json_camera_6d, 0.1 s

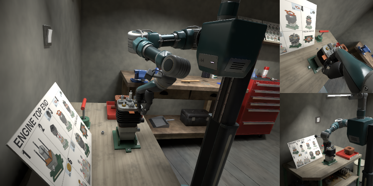R 11 70 633, -13 95 29, -68 -30 67, 1, tips 16 36 124, 17 59 126, 6 46 63, -10 43 55, -22 42 51. Base. Camera 1265, 12 -95 -30
{"arm": {"position": [0.011, 0.070, 0.633], "rotation": [-0.726, 0.111, -0.679, -0.676, -0.300, 0.673], "gripper": 0.001, "thumb": [0.016, 0.036, 0.124], "index": [0.017, 0.059, 0.126], "middle": [0.006, 0.046, 0.063], "ring": [-0.010, 0.043, 0.055], "little": [-0.022, 0.042, 0.051]}, "base": [0.000, 0.000, 0.000]}

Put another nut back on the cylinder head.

{"arm": {"position": [0.002, 0.034, 0.662], "rotation": [-0.936, -0.002, -0.353, -0.333, -0.327, 0.884], "gripper": 0.000, "thumb": [0.018, 0.051, 0.119], "index": [0.019, 0.043, 0.121], "middle": [0.006, 0.045, 0.063], "ring": [-0.010, 0.044, 0.055], "little": [-0.022, 0.042, 0.051]}, "base": [0.000, 0.000, 0.000]}
